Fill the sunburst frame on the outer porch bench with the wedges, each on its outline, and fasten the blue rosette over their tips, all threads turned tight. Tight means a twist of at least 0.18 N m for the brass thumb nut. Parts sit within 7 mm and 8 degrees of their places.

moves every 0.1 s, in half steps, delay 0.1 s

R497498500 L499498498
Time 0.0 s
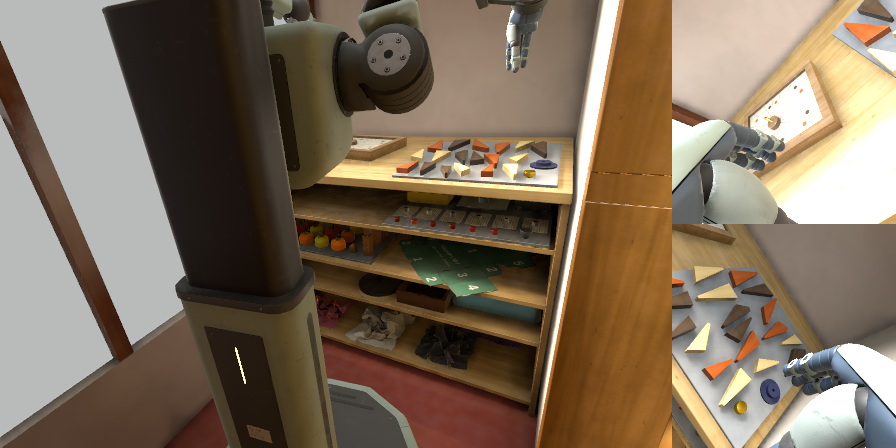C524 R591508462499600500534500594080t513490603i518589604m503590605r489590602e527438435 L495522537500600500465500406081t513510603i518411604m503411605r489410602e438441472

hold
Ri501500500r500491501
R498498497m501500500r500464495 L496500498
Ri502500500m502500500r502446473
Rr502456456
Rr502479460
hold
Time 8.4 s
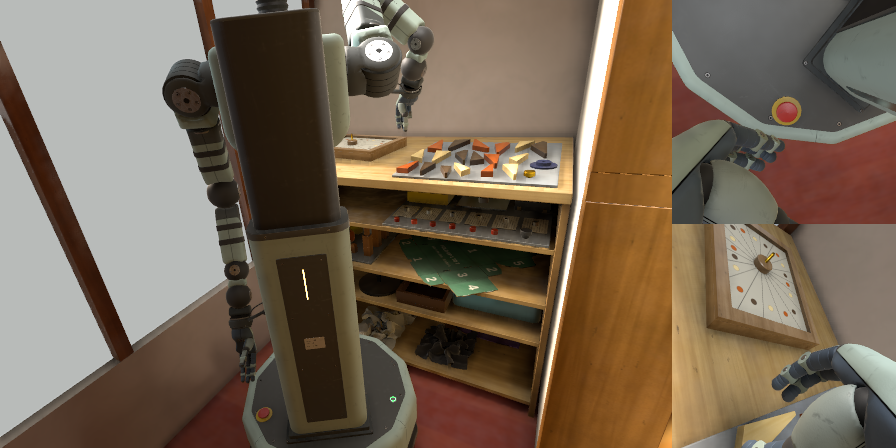C524 R547549554499600500494500600044t513511604i520568605m505568606r491534556e517451530 L421679435506539408503408461081t513510603i518411604m503410605r489410602e412572496

B510500511
B510500510
B510500510
B509501509
B508501508
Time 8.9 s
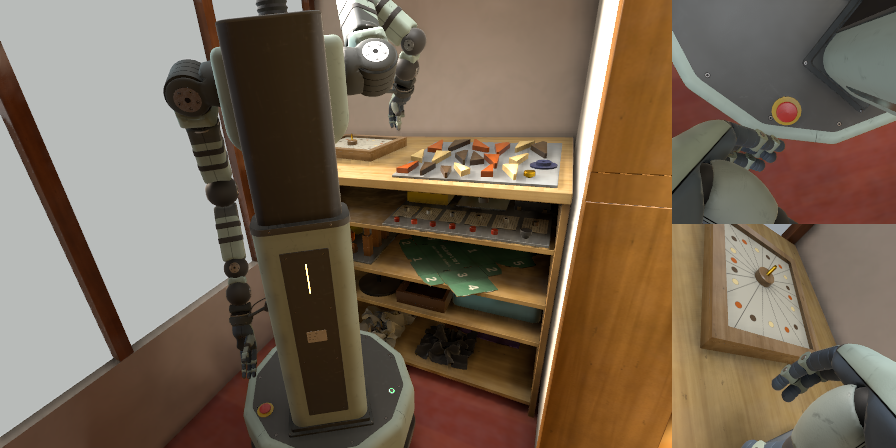C524 R543549563499600500490500600044t513511604i520568605m505568606r491534556e513451537 L421679439509539408504408461081t513510603i518411604m503410605r489410602e409572499

B507501507
B507500507
B506500506
B505500505
B504500504
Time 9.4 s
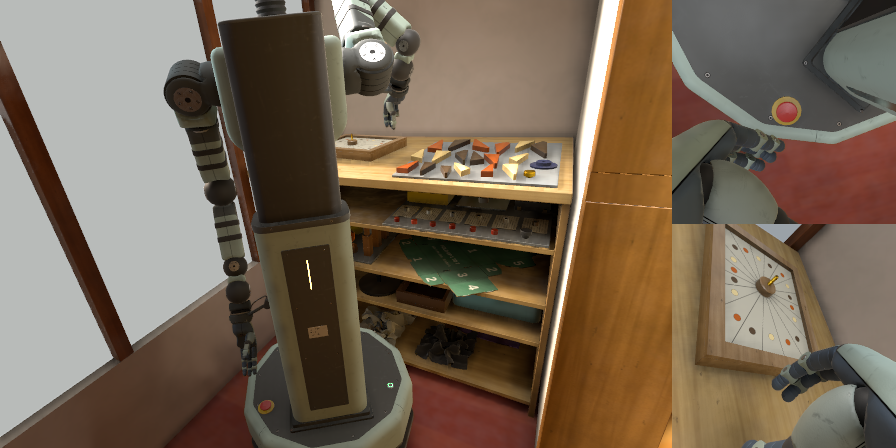C524 R539549568499600500488500599044t513511604i520568605m505568606r491534556e511451542 L421679441511539409505408461081t513510603i518411604m503410605r489410602e408572501

B503500503
hold
hold
B501500501
hold
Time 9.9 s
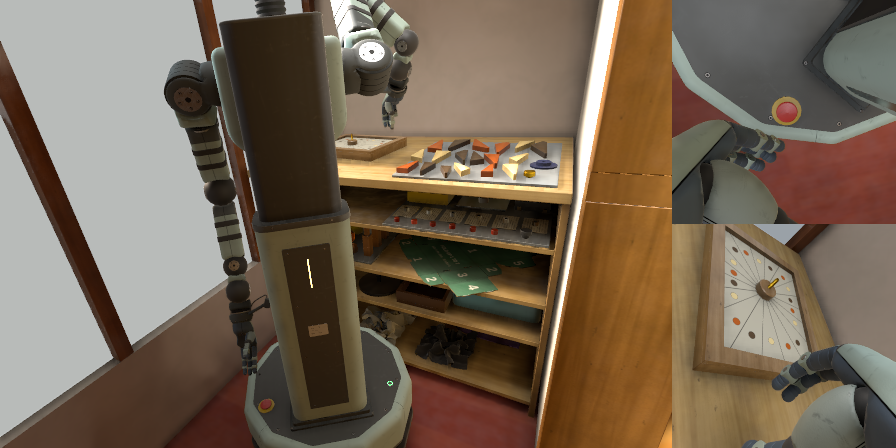C524 R538549569499600500487500599044t513511604i520568605m505568606r491534556e510451544 L421679442512539409505408461081t513510603i518411604m503410605r489410602e407572502

B502500503
B503501503
B504501504
B505500504
B505500505
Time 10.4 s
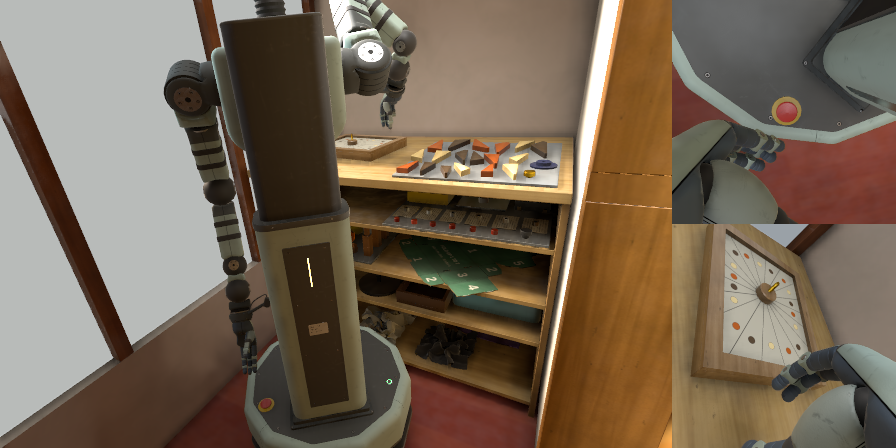C524 R537549572499600500486500599044t513511604i520568605m505568606r491534556e509451546 L421679443513539409506408461081t513510603i518411604m503410605r489410602e407572503

B505500505
B505500505
B505500505
B505501505
B504501504
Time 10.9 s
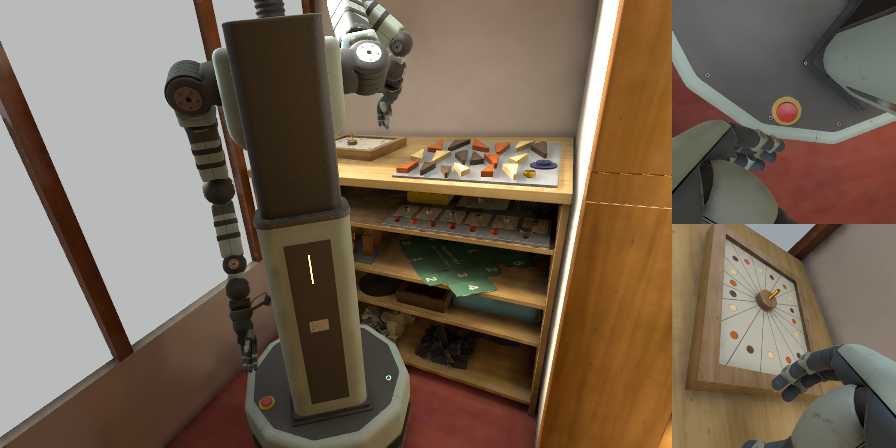C524 R535549576499600500484500599044t513511604i520568605m505568606r491534556e507451549 L421679445515539409506408462081t513510603i518411604m503410605r489410602e406572504

B503500503
B502500503
hold
hold
hold
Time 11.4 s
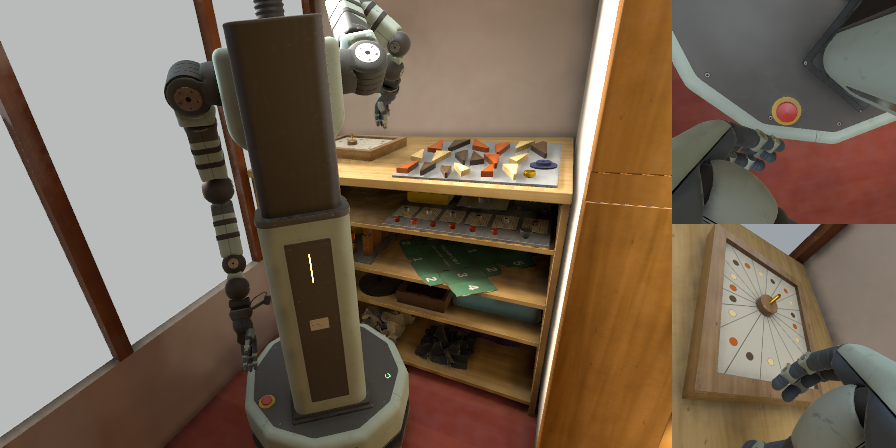C524 R533549577499600500483500599044t513511604i520568605m505568606r491534556e506451551 L421679445516539409507408462081t513510603i518411604m503410605r489410602e405572505

E496501
E476506
E447513
E420519
E410522
E422519
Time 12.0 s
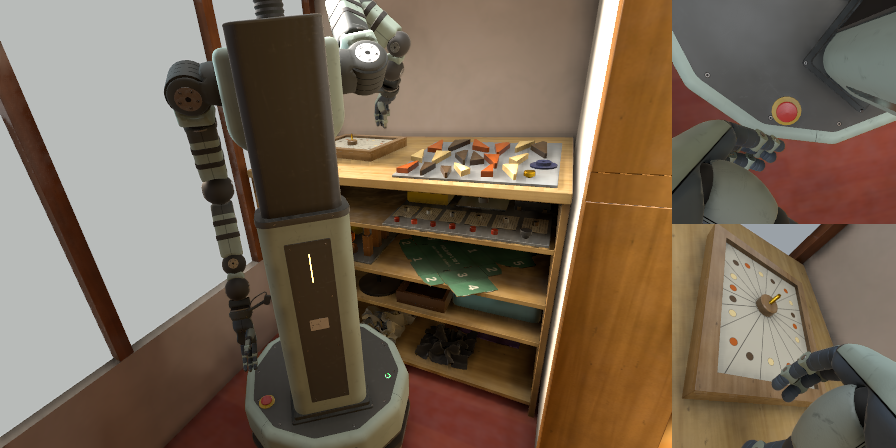C524 R533549577499600500483500599044t513511604i520568605m505568606r491534556e506451551 L421679445516539409507408462081t513510603i518411604m503410605r489410602e405572505

E450512
hold
hold
hold
hold
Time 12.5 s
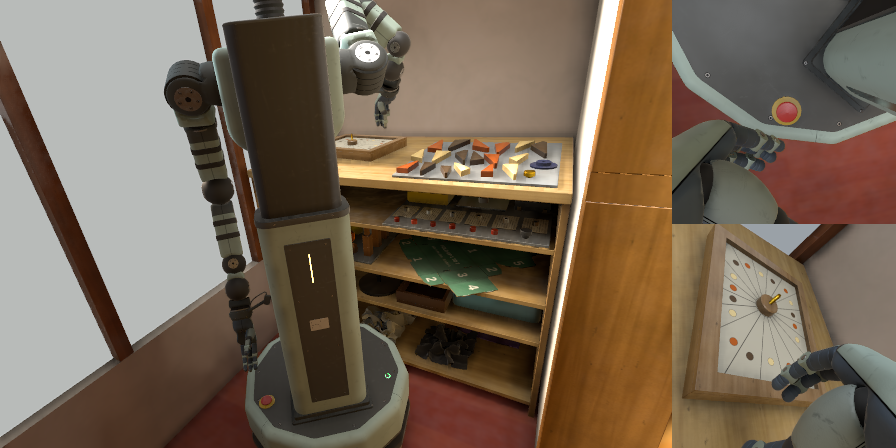C524 R533549577499600500483500599044t513511604i520568605m505568606r491534556e506451551 L421679445516539409507408462081t513510603i518411604m503410605r489410602e405572505

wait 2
R520500487500490500500t500503500i500498500m500497499
R544502472500478500500t500506500i500497500
R569504459500468500500t501519497i499491499m500490498r500500498
R586504450500460500500t500501500i500499500m500499500r501500500
R597504443500454500500e639500461
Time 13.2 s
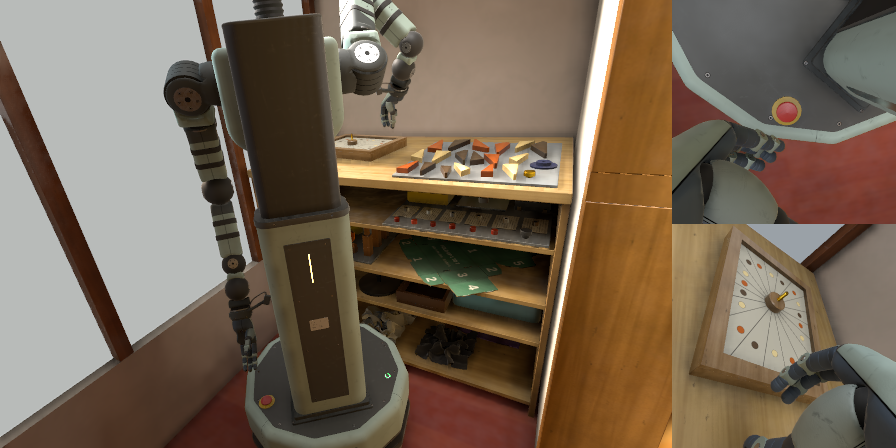C524 R541550573499600500470500595034t513517604i520564605m505564605r491534555e521450550 L421679445516539409507408462081t513510603i518411604m503410605r489410602e405572505

R602506440499450498500r500500501e628510456
R602506437499446498500e616518455
R602504437497446499500e605524449
R602504437498448501500e595532451
R602504437500448500500
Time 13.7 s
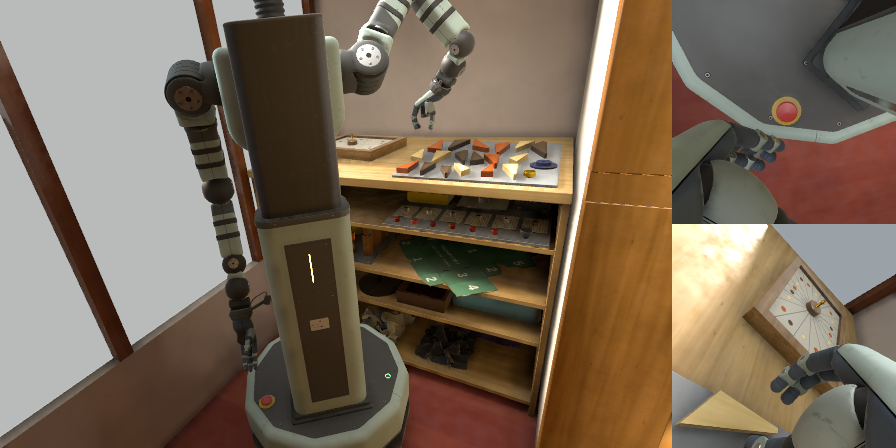C524 R568551558499600500430500572038t513514604i520565605m505565605r492534555e554453539 L421679445516539409507408462081t513510603i518411604m503410605r489410602e405572505

R602506437500448500500e583546445
R600510441499450498500e580552435
R590522447499454498500
R574534455499462498500
R546542471500476500500
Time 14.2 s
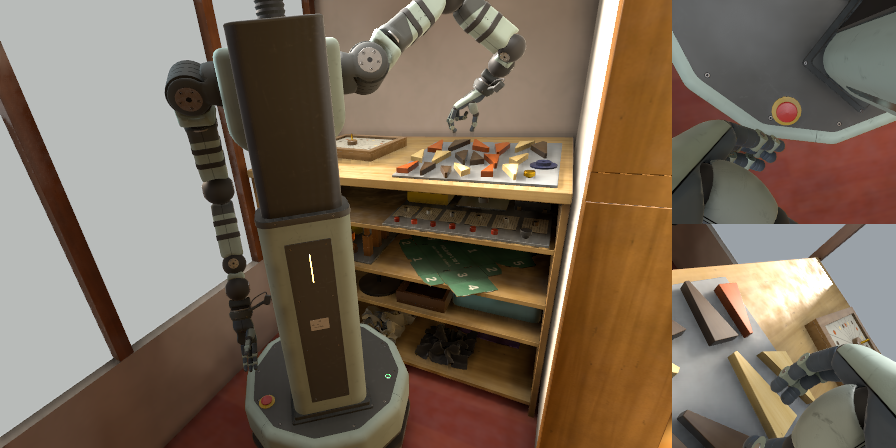C524 R595555543500600500406500534038t513514604i520565605m505565605r492534555e576466524 L421679445516539409507408461081t513510603i518411604m503410605r489410602e405573505

R521544484500490500500
R506526494
R499508498
R497498499
hold
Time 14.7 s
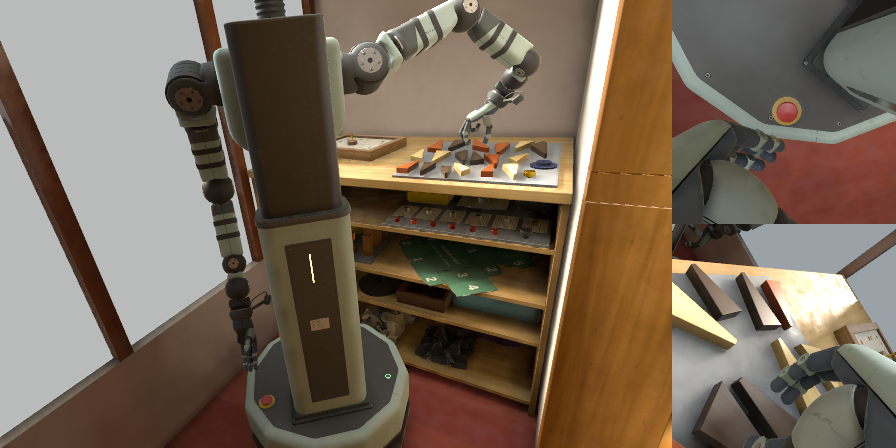C524 R602563539500600500403500523038t513514604i520565605m505565605r492534555e582476521 L421679445516539409507408462081t513510603i518411604m503410605r489410602e405573505

hold
hold
R497498499
hold
R497498499
R497498499500498500500
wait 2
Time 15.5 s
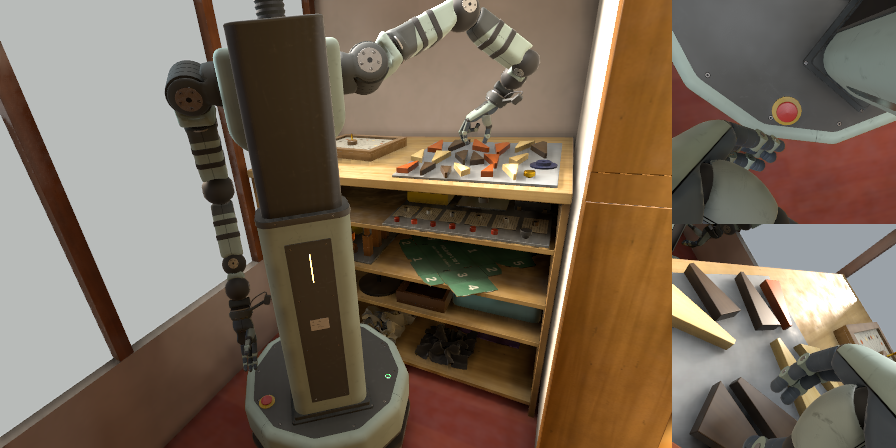C524 R602563539500600500403500523038t513514604i520565605m505565605r492534555e582476522 L421679445516539409507408462081t513510603i518411604m503410605r489410602e405573505

R505524504t500502500i500497500m500497500
R511550510t501510499i500495500m500496500r500500499
R510560505t500501500i500499500m500499500r501500500
R504550502t500505500i500497500m500498500r501500500
R499528498t499497501i500501500m500500501r500500501
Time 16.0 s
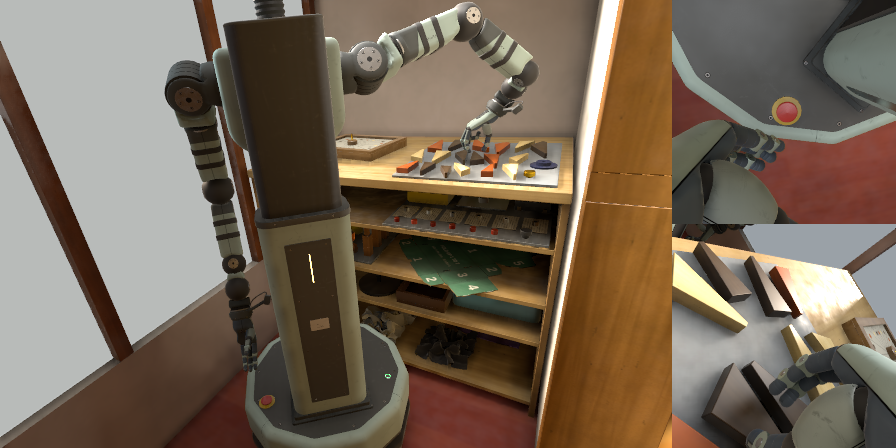C524 R603572541499600500403499522029t513519604i520561605m505562605r492534555e584483521 L421679445516539409507408462081t513510603i518411604m503410605r489410602e405573505

hold
R498500497m500501500r499500500
Rt500499500
hold
hold
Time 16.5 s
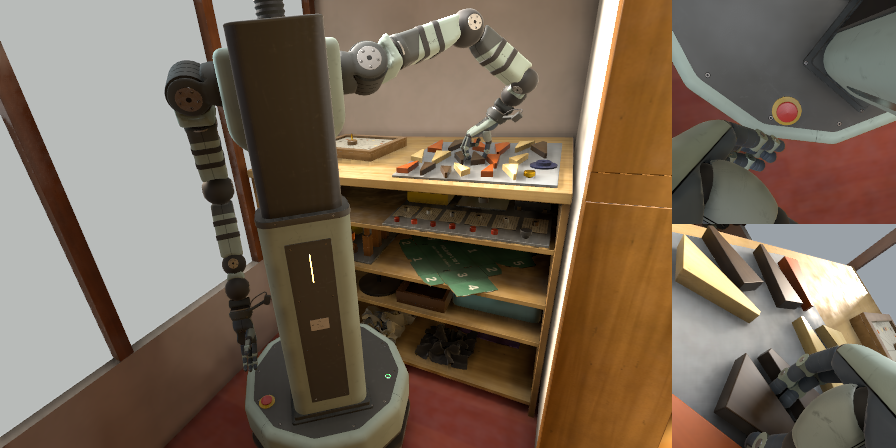C524 R603575541500600500403500522032t512517605i520562605m505562605r491534556e585486521 L421679445516539409507408462081t513510603i518411604m503410605r489410602e405573505

Rt500505500i500497500m500497500
Rt500506500i500495500m500496500
Ri500495500m500496500
Rt500500499i500500499m500496501
Rt501504499i500498499m500499500
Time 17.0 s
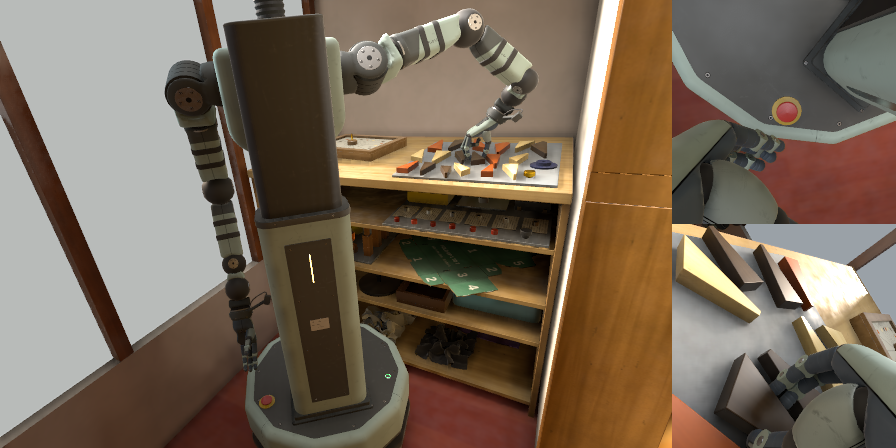C524 R603575541500600500403500522028t512519605i520560606m505559605r491534555e585486521 L421679445516539409507408462081t513510603i518411604m503410605r489410602e405573505

Rt501509498i500496499m500498499r500500499
Rt501514497i499494499m500497498r500500497
Ri499493499m500496498
R497486499
R497460499m500495499r500500498
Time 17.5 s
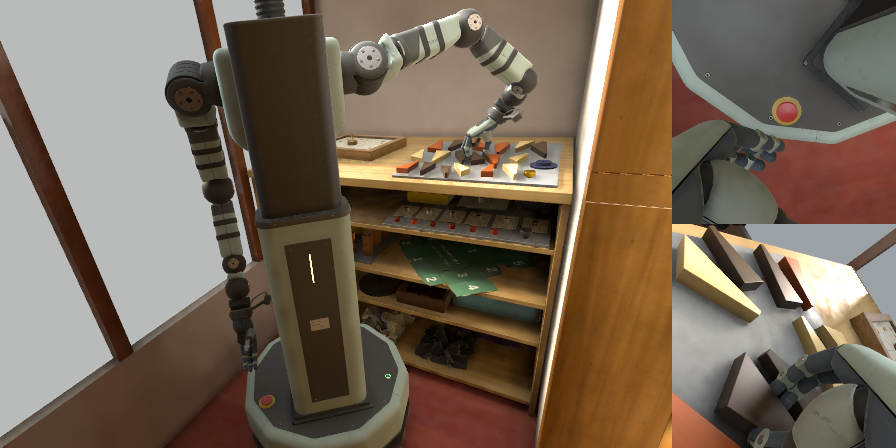C524 R603575541500600500403500522026t512521604i520560605m505559605r491534553e585486521 L421679445516539409507408462081t513510603i518411604m503410605r489410602e405573505

R491434508502504499500r500500498
R477414520502512499500r500500498
R456416540500526500500r500500498
R434436564500542500500
R418462580500552500500r500501498
